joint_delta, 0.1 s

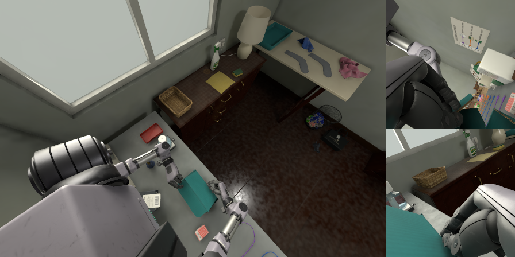R joints -3 -3 66 70 -73 -47, 278 -15 94, -46 71 -54, 81 58 8, 0, tips 16 47 121, 21 54 127, 5 48 124, -12 41 60, -27 39 54. L joints -27 13 97 97 -97 -139, 142 94 190, 15 -81 -57, 49 56 -67, 3, tips 16 -35 124, 21 -52 125, 5 -54 126, -12 -43 56, -28 -40 51. Torso joints 742. Base. Camera 198 46 1011, 26 31 -91, 77 -64 0

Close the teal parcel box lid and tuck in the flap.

R499500499500500499500t500510495i499490496m500494497r500501497l500501498 L491495508478519416497t501480492i499508497m500509496r500500501l500500500 B500500500
